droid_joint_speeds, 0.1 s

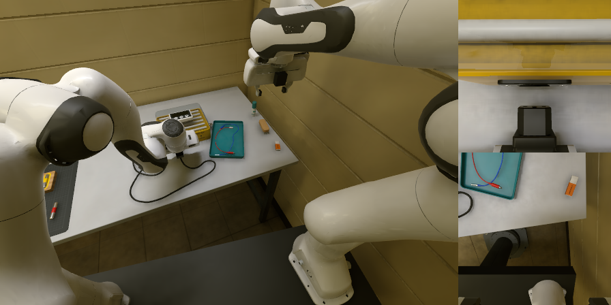R joints 4 -24 4 130 2 73 7, 485 -297 1155, 0 0 -100, 0 -100 0, 80. L joints 39 31 -14 121 -62 11 97, 605 76 821, 48 7 -87, 15 -99 0, 27. Camera -87 -18 1514, 66 -15 -74, -22 -98 0

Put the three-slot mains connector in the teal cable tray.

[0.00, 0.01, 0.00, -0.01, 0.00, 0.00, 0.00, 0.00, -0.03, -0.16, 0.11, 0.06, 0.15, 0.13, -0.15, 1.00]
